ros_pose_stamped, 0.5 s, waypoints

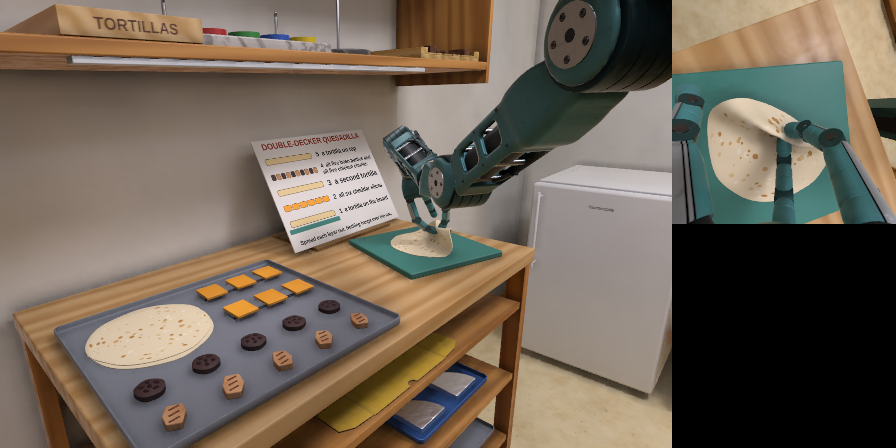R 461 -438 58, -36 -19 -92, -48 88 1, 65, tips 0 -103 144, 8 5 151, -9 5 152. Base. Camera 13 546 384, 59 -76 -28, -79 -61 -3
pose: {position: {x: 0.4610, y: -0.4376, z: 0.0583}, orientation: {x: 0.245, y: -0.947, z: 0.048, w: 0.200}}
gripper: {position: 0.0649}
thumb: {thumb_x: 0.0000, thumb_y: -0.1026, thumb_z: 0.1438}
index: {index_x: 0.0081, index_y: 0.0047, index_z: 0.1513}
middle: {middle_x: -0.0090, middle_y: 0.0052, middle_z: 0.1517}
base: {forward: 0.0000, left: 0.0000, turn_left: 0.000}

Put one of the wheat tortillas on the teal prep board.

pose: {position: {x: 0.4535, y: -0.4438, z: 0.0278}, orientation: {x: 0.244, y: -0.969, z: 0.009, w: 0.045}}
gripper: {position: 0.0502}
thumb: {thumb_x: 0.0000, thumb_y: -0.1025, thumb_z: 0.1440}
index: {index_x: 0.0005, index_y: 0.0005, index_z: 0.1470}
middle: {middle_x: -0.0010, middle_y: 0.0008, middle_z: 0.1471}
base: {forward: 0.0001, left: 0.0000, turn_left: 0.000}
